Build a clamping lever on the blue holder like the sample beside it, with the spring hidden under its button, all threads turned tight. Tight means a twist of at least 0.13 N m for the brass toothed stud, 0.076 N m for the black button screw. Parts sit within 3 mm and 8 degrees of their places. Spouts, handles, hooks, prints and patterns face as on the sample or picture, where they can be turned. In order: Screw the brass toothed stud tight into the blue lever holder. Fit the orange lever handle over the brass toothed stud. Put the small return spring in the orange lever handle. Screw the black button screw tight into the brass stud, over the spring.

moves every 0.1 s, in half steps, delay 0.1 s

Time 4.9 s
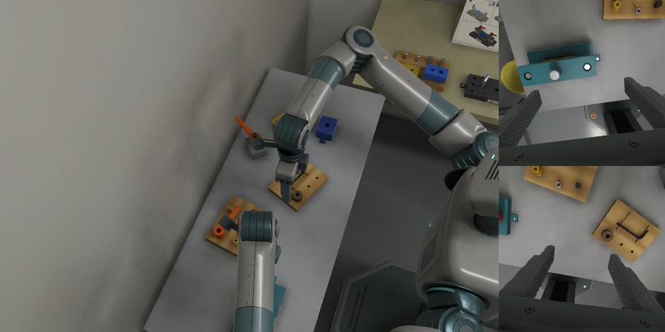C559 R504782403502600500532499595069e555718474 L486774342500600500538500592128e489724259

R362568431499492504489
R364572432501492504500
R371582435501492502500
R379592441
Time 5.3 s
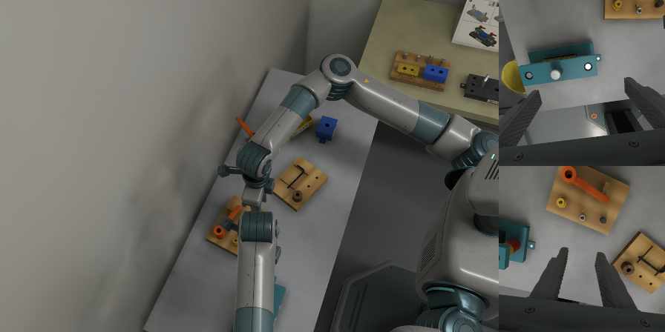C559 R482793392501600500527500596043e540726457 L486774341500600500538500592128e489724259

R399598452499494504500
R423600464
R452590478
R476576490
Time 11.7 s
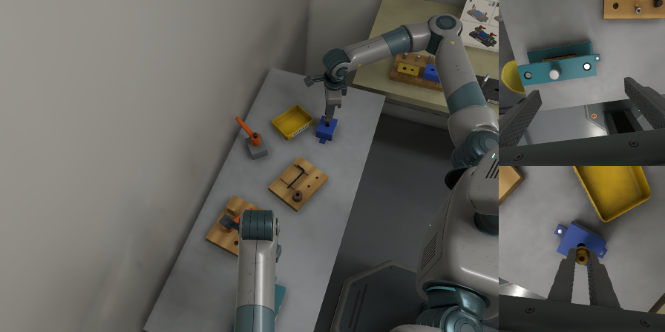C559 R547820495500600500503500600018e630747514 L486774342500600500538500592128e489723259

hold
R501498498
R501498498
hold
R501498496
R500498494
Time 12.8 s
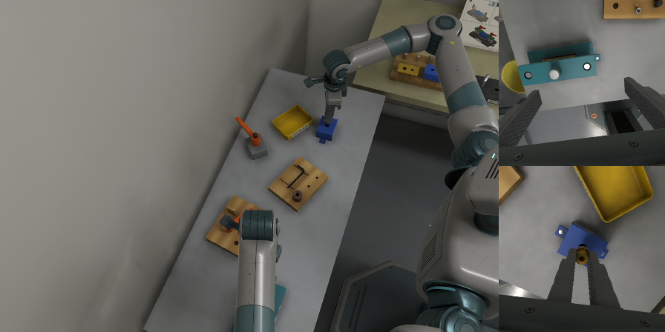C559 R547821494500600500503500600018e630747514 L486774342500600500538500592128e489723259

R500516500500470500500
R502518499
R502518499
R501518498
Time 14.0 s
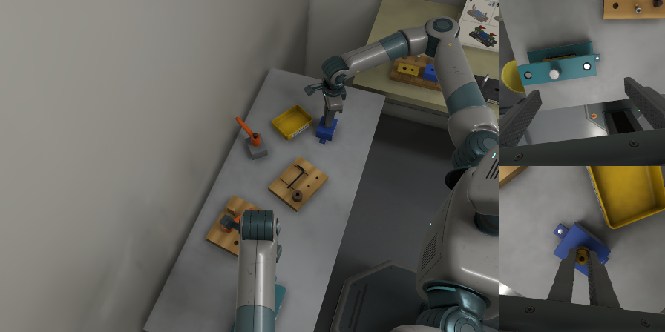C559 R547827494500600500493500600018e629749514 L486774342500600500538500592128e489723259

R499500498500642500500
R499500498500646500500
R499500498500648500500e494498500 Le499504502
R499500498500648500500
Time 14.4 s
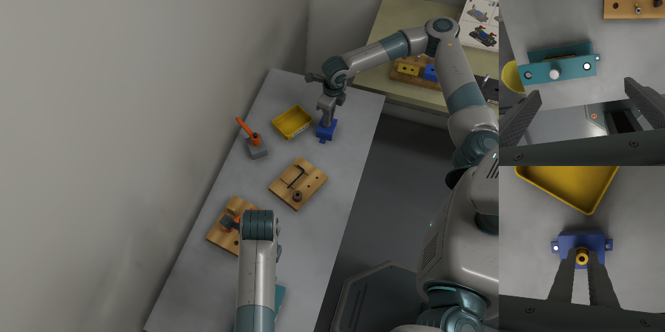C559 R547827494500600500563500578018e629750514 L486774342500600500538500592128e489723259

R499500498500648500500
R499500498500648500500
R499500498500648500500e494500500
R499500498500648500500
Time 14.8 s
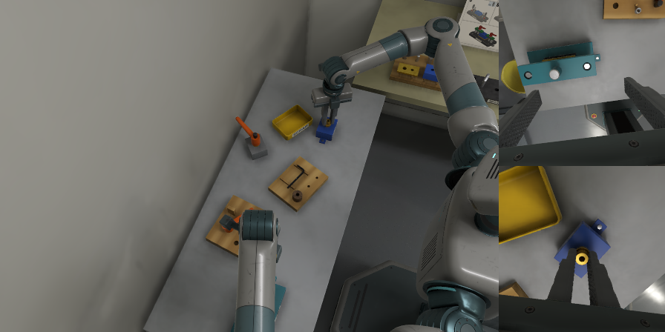C559 R547827494500600500600500506018e629750514 L486774342500600500538500592128e489723259

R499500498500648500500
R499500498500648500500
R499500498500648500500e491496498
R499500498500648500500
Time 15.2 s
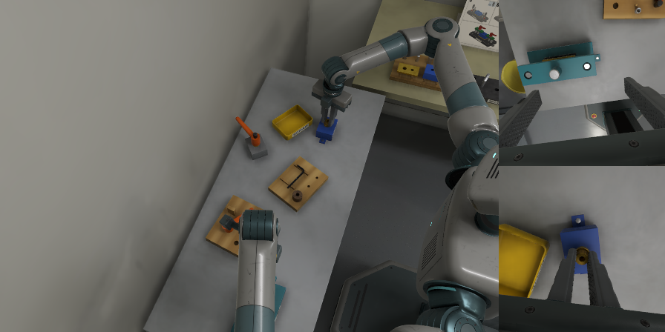C559 R546827494500600500572500430018e629750514 L486774342500600500538500592128e489723259

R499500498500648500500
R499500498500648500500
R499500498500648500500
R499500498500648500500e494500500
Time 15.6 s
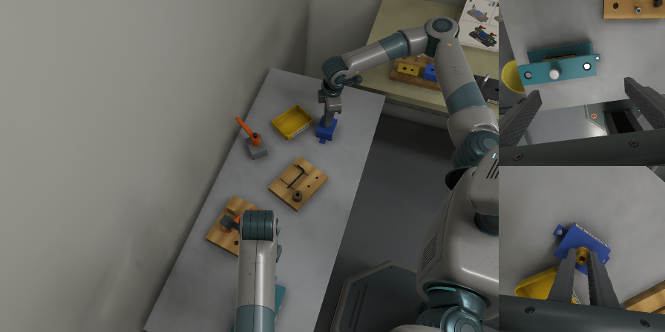C559 R546827494500600500496500400018e629750514 L486774342500600500538500592128e489723259

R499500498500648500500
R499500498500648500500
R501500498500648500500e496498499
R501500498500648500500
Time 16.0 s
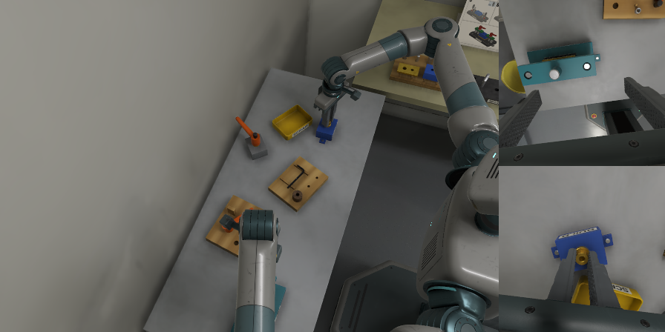C559 R546827494500600500423500436018e629750514 L486774342500600500538500592128e489723259

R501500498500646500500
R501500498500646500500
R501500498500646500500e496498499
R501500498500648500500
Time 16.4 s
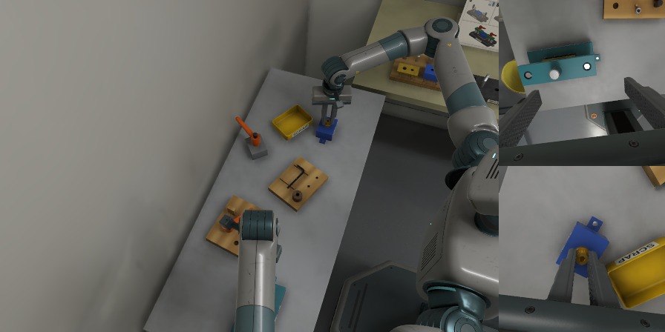C559 R547827495500600500401500513018e629750514 L486774342500600500538500592128e489723259

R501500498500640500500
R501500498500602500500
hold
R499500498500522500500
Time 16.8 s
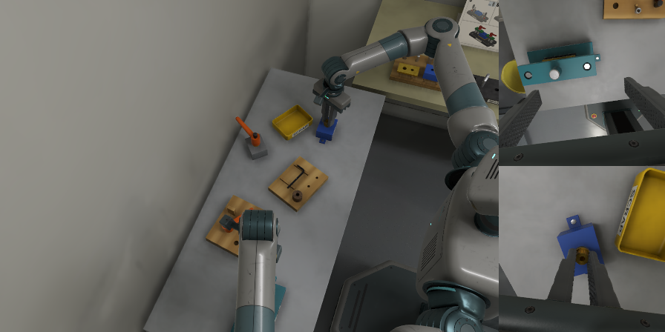C559 R547827494500600500438500579018e629750514 L486774342500600500538500592128e489723259

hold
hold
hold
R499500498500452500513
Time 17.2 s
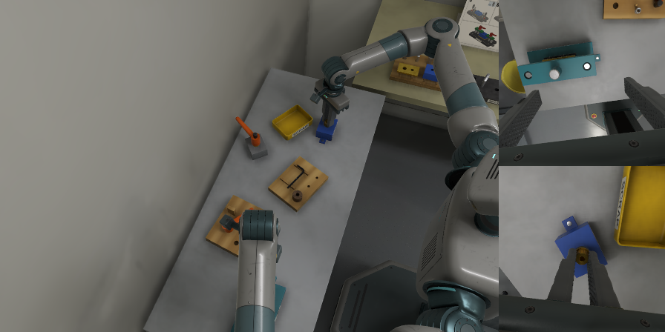C559 R547827494500600500446500584018e629750514 L486774342500600500538500592128e489723259

R499500498500406500500
R501498498500370500500e496494499
R501496498501358502500
R501496498501354502500
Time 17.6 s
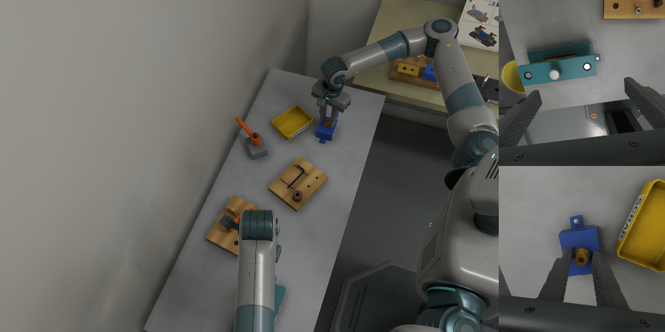C559 R546828494501600500418501557031e629750514 L486774342500600500538500592128e489723259

R501498498500352500500
R501498498500352500500
R501498498500352500500e494500500
R502498499500354500500
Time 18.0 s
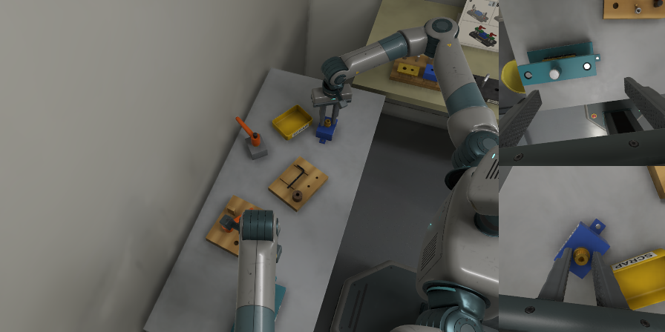C559 R546828494500600500402500478031e629750514 L486774342500600500538500592128e489723259

R502496499500354500500
R501496498500354500500e496496499
R501496498500352500500
R501498498500352500500
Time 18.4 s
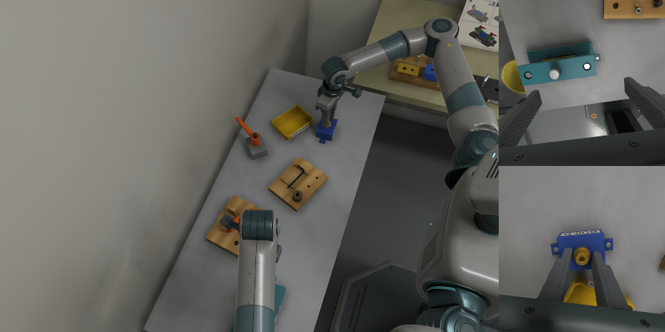C559 R547828494500600500450500413031e629750514 L486774342500600500538500592128e489723259

R501498498500352500500
R501498498500354500500e494500500
R501498498500354500500
R499496498498354501500
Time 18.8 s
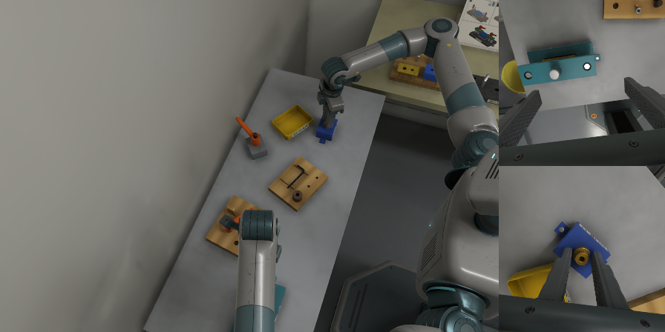C559 R547828494500600500531500405031e629750514 L486774342500600500538500592128e489723259

R501498498498352501500e496498499
R501498498500352500500
R502498499500352500500
R501496498500352500500
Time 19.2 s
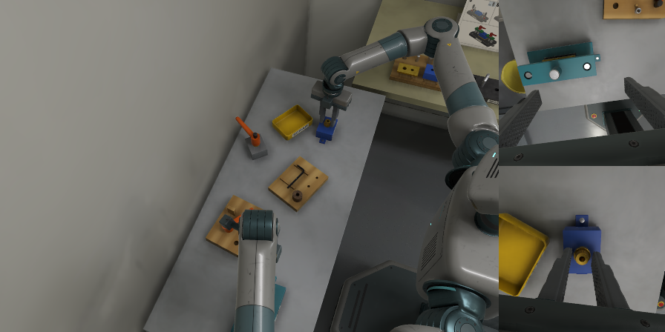C559 R546828494500600500591500459031e629750514 L486774342500600500538500592128e489723259

R501496498500354500500e496498499
R501498498500354500500
R502498499500354500500
R499498498500352500500e494498500
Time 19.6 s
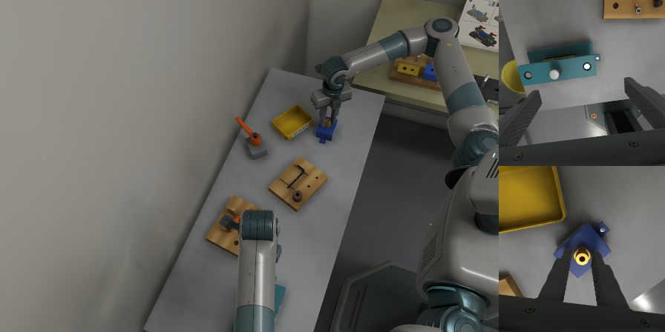C559 R547827494500600500592500539031e629750514 L486774342500600500538500592128e489723259

R499498498500352500500
R499496498500352500500
R501496498500360500500
R501498498500400500500e496496499
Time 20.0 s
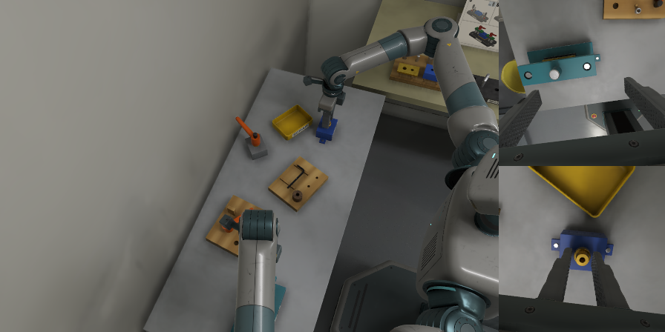C559 R546827494500600500533500595031e629750514 L486774342500600500538500592128e489723259

R502498499500444500500
hold
hold
hold
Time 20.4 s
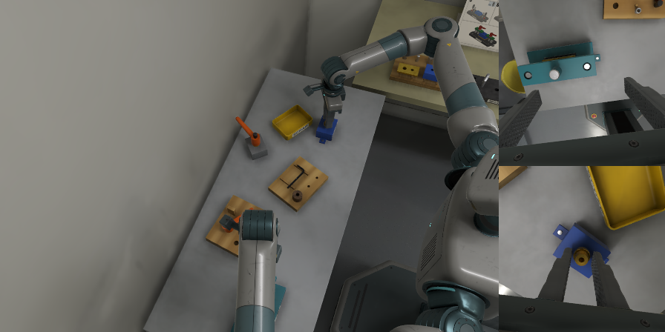C559 R546827494500600500489500599031e628749514 L486774342500600500538500592128e489723259

hold
R501498498501546502469
R501498498501592502500
R501498498500630500500
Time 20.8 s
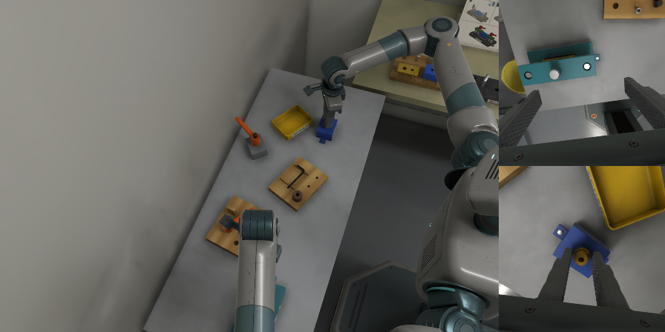C559 R546827494500600500493500600029e629749514 L486774342500600500538500592128e489723259

R501498498500642500500e494498500
R501498498500646500500
R501498498500648500500
R501498496500648500500
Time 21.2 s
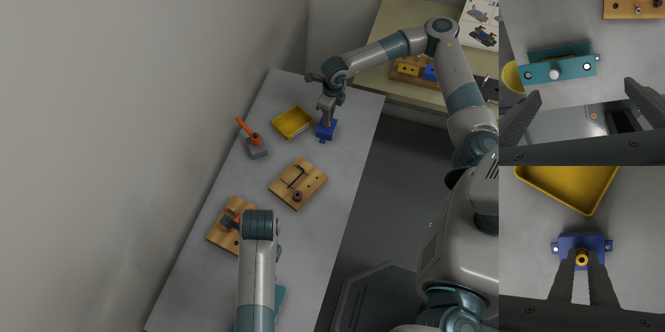C559 R546827495500600500563500578018e629749514 L486774342500600500538500592128e489723259

R501498496500648500500e494502500
R501498496500648500500
R501498496500648500500
R501498496500648500500e491496498
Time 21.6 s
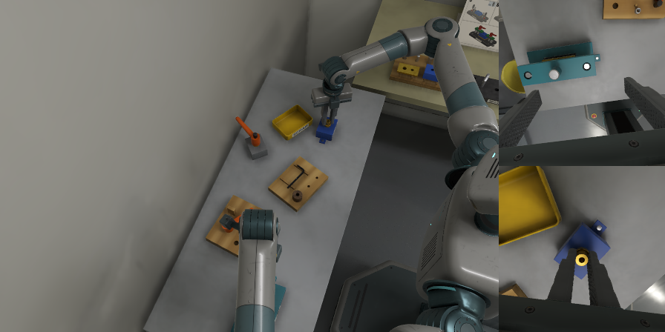C559 R547827495500600500600500505018e629750514 L486774342500600500538500592128e489723259

R499498496500646500500
R499498496500646500500
R499498496500646500500
R499498496500648500500
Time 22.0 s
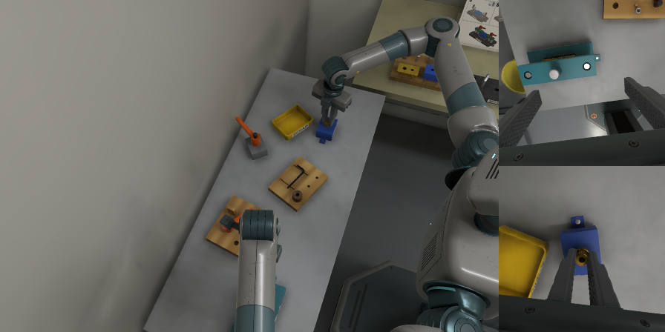C559 R547827495500600500571500430018e629750514 L486774342500600500538500592128e489723259

R499498496500648500500e494498500
R497498497500648500500
R497498497500648500500
R497498497500648500500
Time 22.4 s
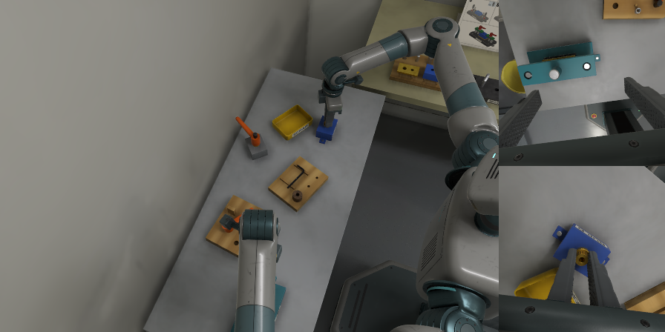C559 R547828494500600500496500400018e629750514 L486773342500600500538500592128e489723259

R498498499500648500500e494500500
R498498499501646502500
R498498499500648500500
R498498499500648500500e496496499
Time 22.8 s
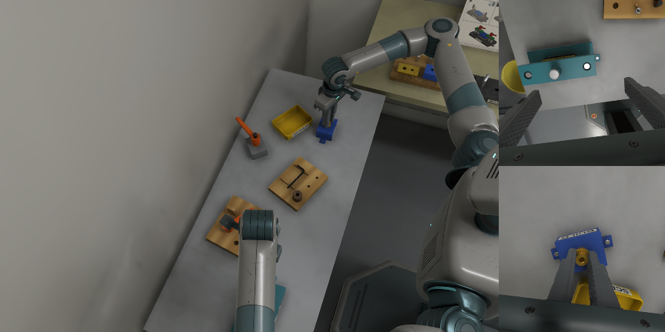C559 R547828494500600500423500436018e629750514 L486774342500600500538500592128e489723259

R498498501500648500500
R498498501500648500500
R500498500502646499500
R500498500502648499500
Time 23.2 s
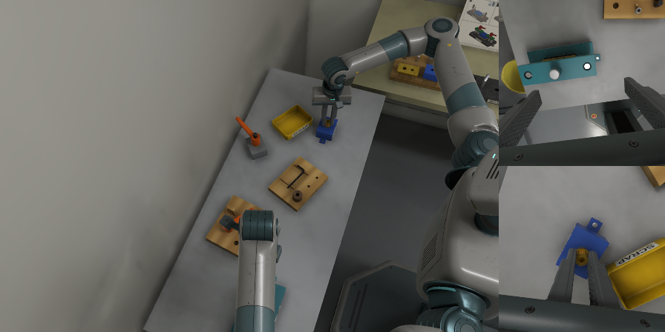C559 R547828494500600500401500514018e629750514 L486774342500600500538500592128e489723259

R500498500500640500500e496496499
R500498500500602500500
hold
hold
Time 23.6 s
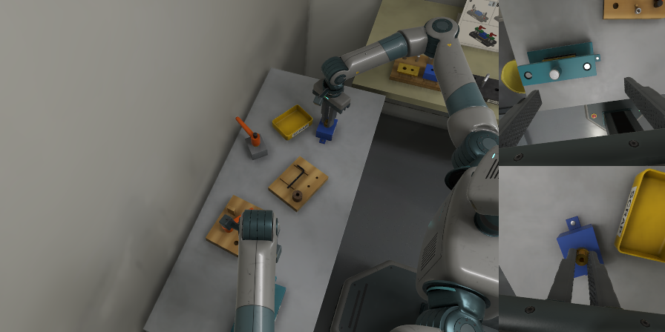C559 R546828494500600500439500579018e629750514 L486774342500600500538500592128e489723259

R502498499500506500500
hold
hold
hold
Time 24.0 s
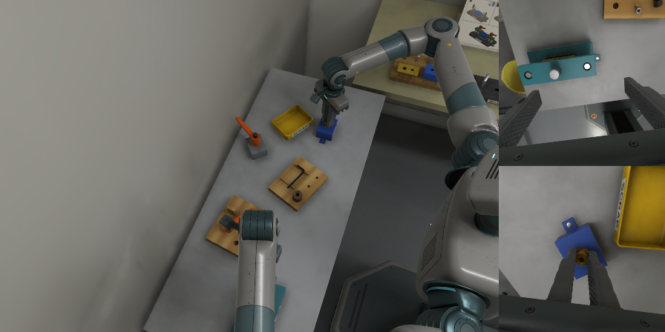C559 R546828494500600500446500584018e629750514 L486774342500600500538500592128e489723259

R502498499500454500513
R502498499500408500500
R501498498500370500500
R501498498500358500500
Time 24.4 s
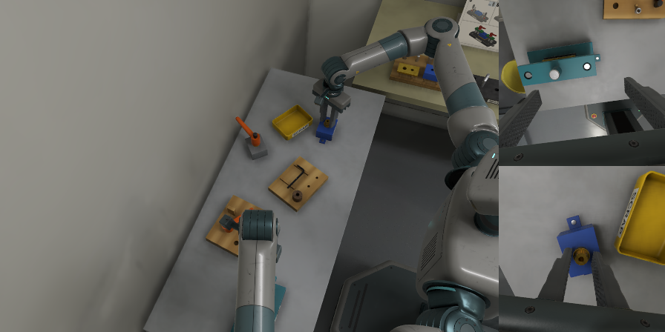C559 R546828494500600499424500565031e629750514 L486774342500600500538500592128e489723259

R501498498500354500500e494498500
R501496498501352502500
R501496498501352502500
R501498498501352502500
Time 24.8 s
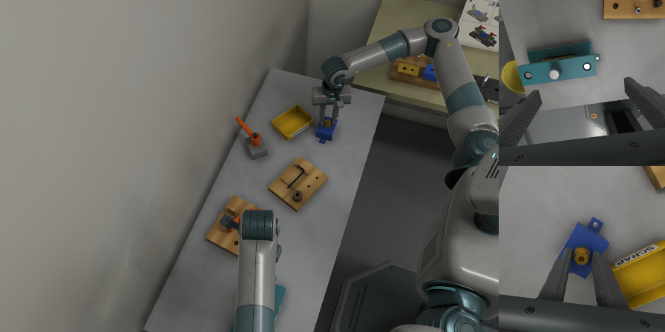C559 R546828494500600499401500489031e629750514 L486774342500600500538500592128e489723259

R501498498500352500500e491496498
R501498498500354500500
R499498498500354500500
R499496498501354502500
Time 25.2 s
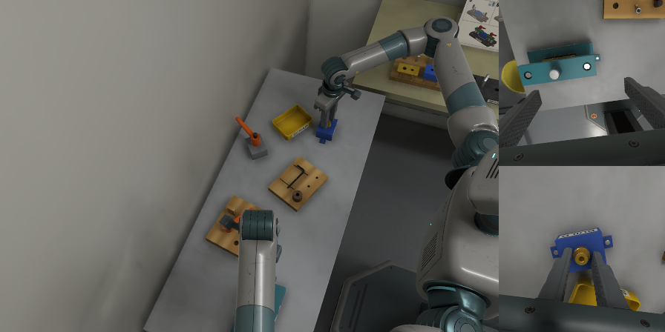C559 R546828494500600500441500419031e629750514 L486774342500600500538500592128e489723259

R501498498501352502500e496500499
R501498498501352502500
R502498499500352500500
R502498499500352500500
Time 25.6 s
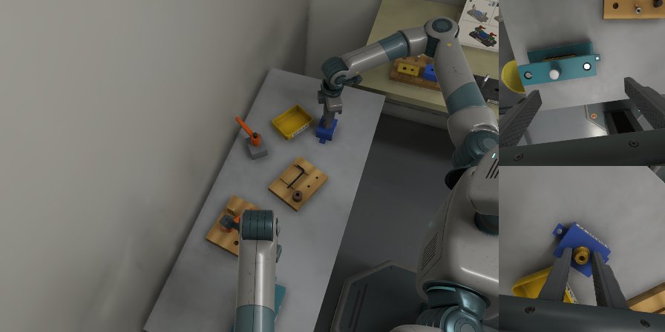C559 R546828494500600500520500402031e629750514 L486774342500600500538500592128e489723259

R502498499500352500500e491496498
R501498498500354500500
R501496498500354500500
R501496498500354500500
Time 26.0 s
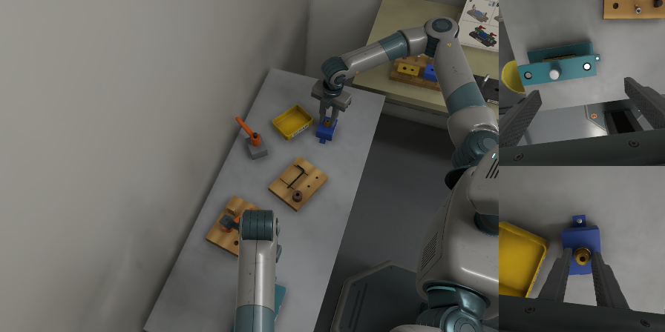C559 R546828494500600500586500449031e629750514 L486774342500600500538500592128e489723259

R501498498500352500500e494498500
R501498498500352500500
R501498498500352500500
R501498498500352500500
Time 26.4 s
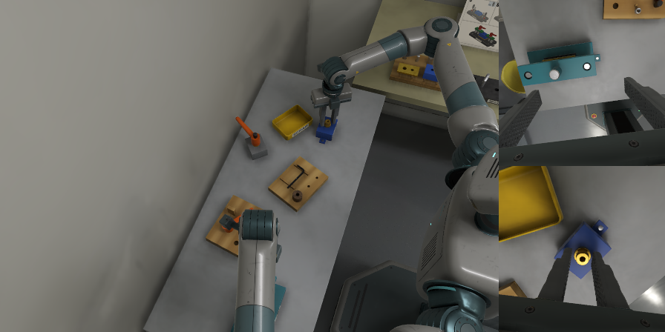C559 R546828494500600500596500530031e629750514 L486774342500600500538500592128e489723259

R501498498500352500500e496498499
R502498499500354500500
R501496498500354500500
R501496498500360500500
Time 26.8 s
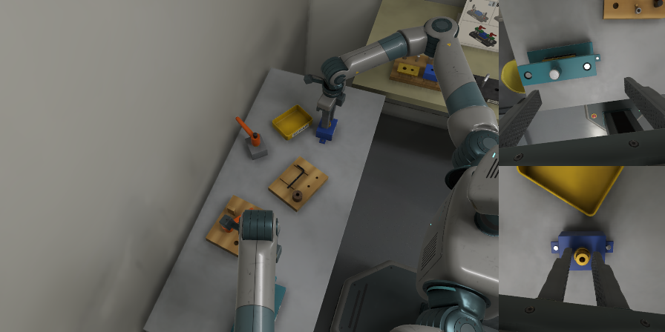C559 R546828494500600500542500591031e629750514 L486774342500600500538500592128e489723259

R501498498500398500500
hold
hold
hold
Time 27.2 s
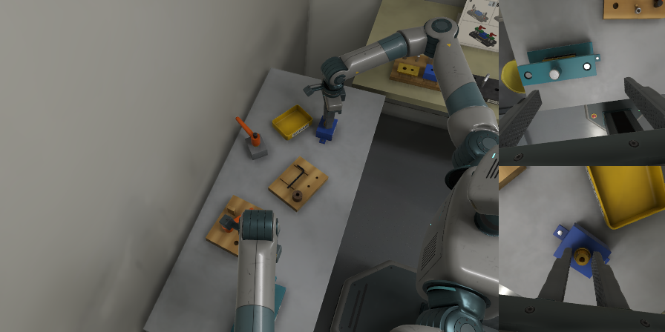C559 R546828494500600500490500599031e629750514 L486774342500600500538500592128e489723259

hold
hold
R501498498501546502469e496496499
R501498498501592502500
R502496499500628500500
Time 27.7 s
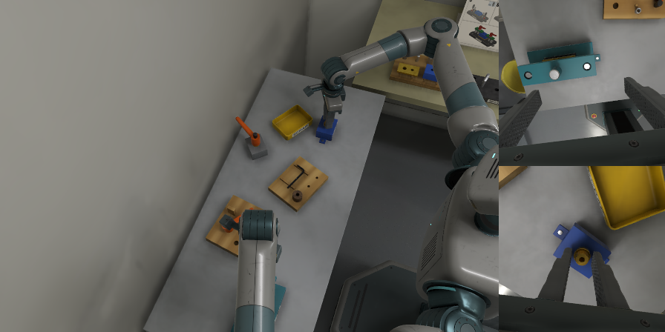C559 R546828494500600500493500600020e629750514 L486774342500600500538500592128e489723259

R501496498500642500500
R501496498500646500500e496498499
R501496498500648500500
R501496496500648500500
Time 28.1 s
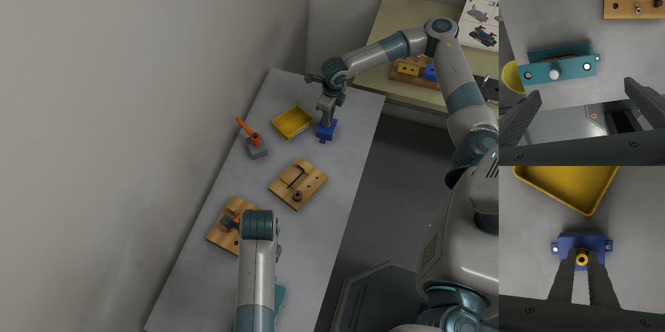C559 R546828494500600500563500577018e629750514 L486774342500600500538500592128e489723259

R501496496500648500500
R501496496500646500500e496496499
R501496496500646500500
R501496496500646500500
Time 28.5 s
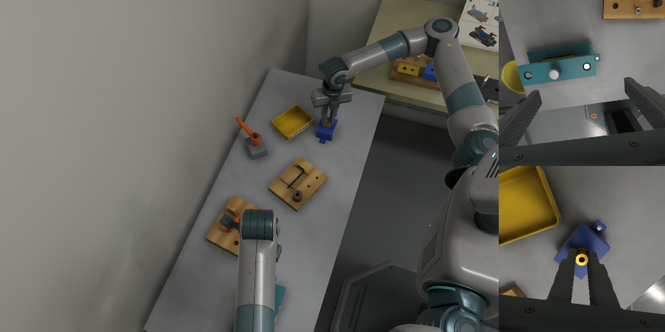C559 R547828495500600500600500505018e629750514 L486774342500600500538500592128e489723259

R499496496500648500500
R499496496500648500500e494500500
R499496496500648500500
R499496496500648500500
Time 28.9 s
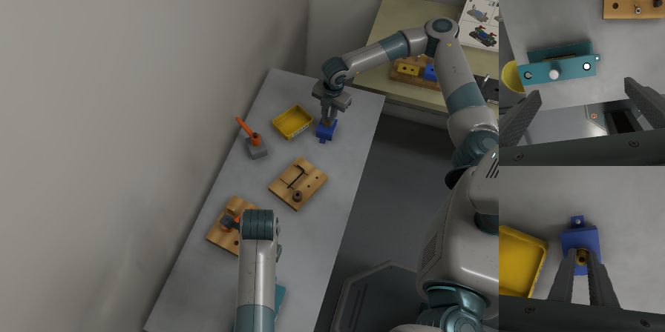C559 R547828494500600500571500430018e629750514 L486774342500600500538500592128e489723259

R499496496500646500500e494500500
R499496496500646500500
R499496498500646500500
R499496498500648500500e491496498
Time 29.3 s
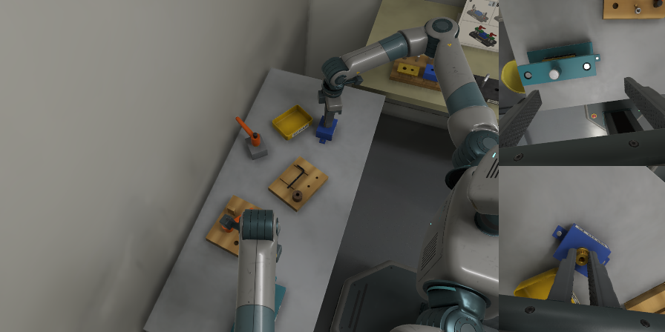C559 R547828494500600500496500400018e629750514 L486774342500600500538500592128e489723259

R499496498500648500500
R498496499500648500500
R498496499500648500500
R499496498500648500500
